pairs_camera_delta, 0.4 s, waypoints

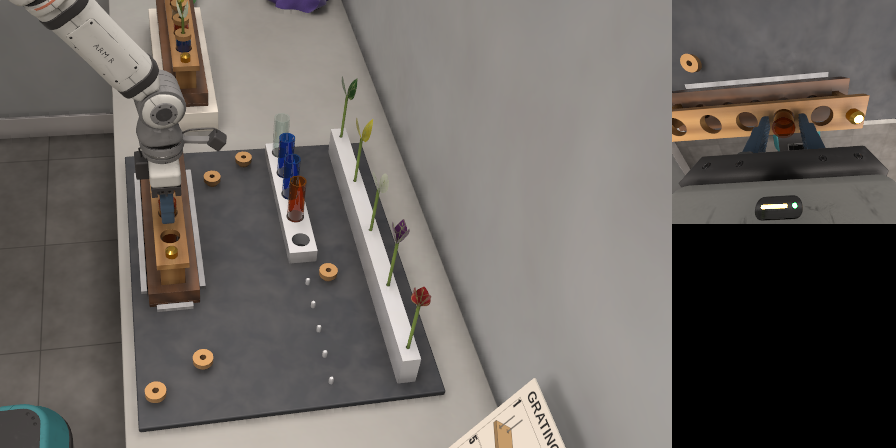R -285 -30 1457, -8 70 71, 20 71 -68, 41. Base. Camera 1154, 9 -70 -70

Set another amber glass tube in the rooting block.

position x=+5 y=-20 z=-19 rotation rx=+0.1 ry=+0.0 rz=+0.0
